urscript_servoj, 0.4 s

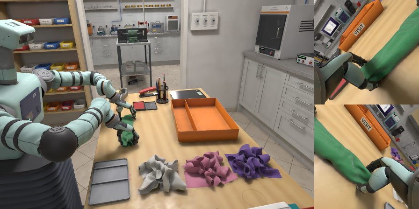R joints 86 53 -76 117 -159 96 -122, 510 -96 922, -2 0 -100, 100 0 -2, 39, tips 13 14 104, 18 63 105, 3 69 105. L joints 70 55 -57 120 78 -105 109, 505 135 923, -1 1 -100, -100 0 1, 59, tips 13 -8 105, 18 -85 106, 3 -74 105. Torso joints 214. Base. Camera 555 -868 1448, 11 90 -41, 99 -13 -3
servoj([1.5096, 0.9280, -1.3258, 2.0349, -2.7736, 1.6737, -2.1287]) # right
rq_move(131) # right
set_thumb([0.013, 0.014, 0.104]) # right
set_index([0.018, 0.063, 0.105]) # right
set_middle([0.003, 0.069, 0.105]) # right
servoj([1.2185, 0.9663, -1.0032, 2.1001, 1.3682, -1.8392, 1.8971]) # left
rq_move(69) # left
set_thumb([0.013, -0.008, 0.105]) # left
set_index([0.018, -0.085, 0.106]) # left
set_middle([0.003, -0.074, 0.105]) # left
set_torso([0.214])
set_base([0.000, 0.000, 0.0000])

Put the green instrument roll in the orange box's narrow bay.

servoj([1.5089, 0.9274, -1.3260, 2.0334, -2.7716, 1.6733, -2.1299]) # right
rq_move(168) # right
set_thumb([0.013, 0.020, 0.104]) # right
set_index([0.018, 0.057, 0.105]) # right
set_middle([0.003, 0.062, 0.105]) # right
servoj([1.2177, 0.9659, -1.0037, 2.0983, 1.3703, -1.8380, 1.8957]) # left
rq_move(95) # left
set_thumb([0.013, -0.014, 0.105]) # left
set_index([0.018, -0.087, 0.105]) # left
set_middle([0.003, -0.068, 0.105]) # left
